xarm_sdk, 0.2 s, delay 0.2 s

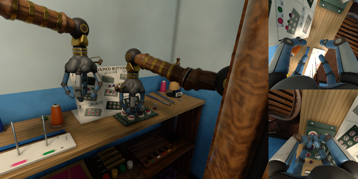R 517 -38 63, 0 0 -100, 93 -36 0, 10, tips 0 -14 179, 15 2 179, 0 16 178, -15 0 178. L 552 198 171, 0 0 -100, -32 -95 0, 70, tips 0 45 179, 45 0 179, 0 -45 179, -45 0 179. Base. Camera -100 281 392, 84 -45 -29, -46 -89 4
right.set_servo_cartesian([516.7, -38.3, 63.5, 179.8, -0.2, 68.7])
right.set_gripper_position(44)
right.move_thumb(0.0, -14.1, 178.6)
right.move_index(14.8, 2.2, 179.0)
right.move_middle(0.2, 15.5, 178.3)
right.move_ring(-15.4, -0.2, 178.0)
left.set_servo_cartesian([552.1, 197.6, 170.8, 179.8, 0.0, -18.8])
left.set_gripper_position(304)
left.move_thumb(0.0, 44.6, 179.0)
left.move_index(45.0, -0.3, 179.3)
left.move_middle(-0.3, -45.0, 179.0)
left.move_ring(-44.8, -0.2, 179.2)
base.move(0.0, 0.0, 0.0)

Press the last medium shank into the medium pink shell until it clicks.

right.set_servo_cartesian([516.5, -38.9, 68.8, 179.9, -0.1, 68.7])
right.set_gripper_position(132)
right.move_thumb(0.0, -25.1, 178.8)
right.move_index(24.7, 0.4, 179.3)
right.move_middle(0.2, 24.5, 178.4)
right.move_ring(-24.4, -0.2, 179.0)
left.set_servo_cartesian([552.1, 197.7, 170.6, 179.8, 0.0, -18.8])
left.move_thumb(0.0, 43.8, 179.3)
left.move_index(44.6, 0.0, 179.2)
left.move_middle(-0.5, -44.9, 179.2)
left.move_ring(-44.7, 0.1, 179.2)
base.move(0.0, -0.1, 0.0)
